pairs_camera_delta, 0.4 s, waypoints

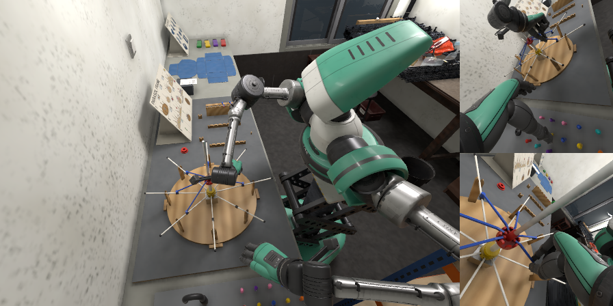R 5 106 845, 20 60 77, -4 -78 62, 0, tips 15 34 125, 17 52 126, 7 44 68, -10 41 61, -22 40 55. L 104 312 595, 2 69 72, 68 52 -52, 96, tips 15 12 123, 21 -106 124, 4 -106 125, -12 -107 122, -28 -104 102. Base. Camera 826, -2 -69 -73

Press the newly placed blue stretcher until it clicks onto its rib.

R: position x=+0 y=+0 z=+0 grip=+8 thumb thumb_x=+1 thumb_y=-5 thumb_z=+0 index index_x=-1 index_y=+11 index_z=+0 middle middle_x=+0 middle_y=+0 middle_z=+4 ring ring_x=+0 ring_y=+0 ring_z=+2 little little_x=+0 little_y=+0 little_z=+2 | base forward=+0 left=+0 turn_left=+0.0
